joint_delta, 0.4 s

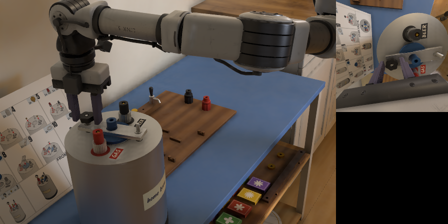R joints -77 105 92 82 75 90 -100, 716 336 297, 1 0 -100, -100 -9 -1, 41. Torso joints 631. Base. Camera 215 1001 776, 36 -78 -51, -92 -39 -5

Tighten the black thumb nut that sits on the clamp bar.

R504534540497460471019500 B500500500
